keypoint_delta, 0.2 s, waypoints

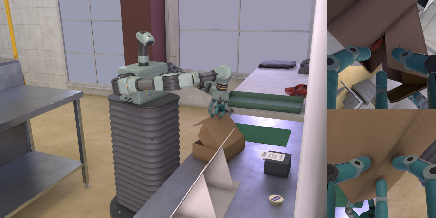R 269 631 1769, -14 98 11, -77 -18 62, 34, tips 0 -25 147, 21 13 146, -21 12 146. L 323 719 1888, 1 51 -86, 88 -41 -23, 35, tips 0 25 147, 22 -12 147, -23 -13 146. Base. Camera 846, -1 32 95, 100 3 0

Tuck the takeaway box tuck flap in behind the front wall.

R500502500497500502504502497t500500500i501497501m500499501 L522488538505503500496505502t500500500i500500500m500500500 B500500500
